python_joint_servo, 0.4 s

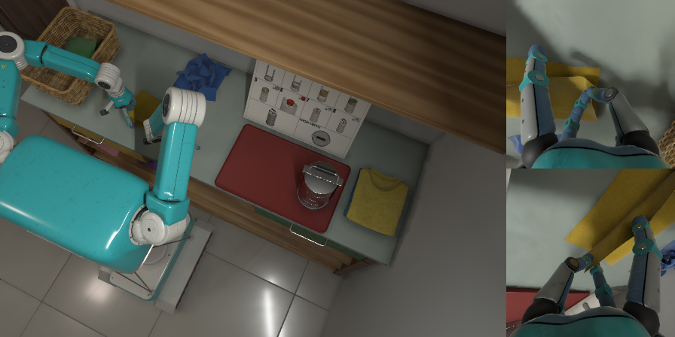R joints 129 24 -128 124 74 -40 134, 386 -93 46, 35 -5 -94, 93 -12 35, 0, tips 0 -3 124, 75 0 122, 0 4 127, -76 0 122. L joints 92 50 -93 111 -88 70 -152, 416 153 43, -1 0 -100, -64 77 0, 0, tips 0 2 122, 79 0 121, 0 -6 123, -75 0 122. Torso joints 381. Base. Camera -44 -583 1330, 31 14 -94, 40 -92 0
right.servo_j([2.251, 0.418, -2.236, 2.159, 1.294, -0.700, 2.344])
right.gripper.move(0.000)
right.move_thumb(0.000, -0.003, 0.124)
right.move_index(0.075, 0.000, 0.122)
right.move_middle(0.000, 0.004, 0.127)
right.move_ring(-0.076, 0.000, 0.122)
left.servo_j([1.605, 0.876, -1.623, 1.933, -1.534, 1.223, -2.655])
left.gripper.move(0.000)
left.move_thumb(0.000, 0.002, 0.122)
left.move_index(0.079, 0.000, 0.121)
left.move_middle(0.000, -0.006, 0.123)
left.move_ring(-0.075, 0.000, 0.122)
torso.move(0.381)
base.move(0.000, 0.000, 0.000)

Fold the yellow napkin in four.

right.servo_j([2.246, 0.389, -2.234, 2.170, 1.262, -0.705, 2.401])
right.move_thumb(0.000, 0.026, 0.100)
right.move_middle(0.000, -0.041, 0.086)
right.move_ring(-0.075, 0.000, 0.122)
left.servo_j([1.591, 0.882, -1.633, 1.957, -1.558, 1.211, -2.635])
left.move_thumb(0.000, -0.022, 0.101)
left.move_index(0.080, 0.000, 0.120)
left.move_middle(0.000, 0.030, 0.089)
left.move_ring(-0.076, 0.000, 0.122)
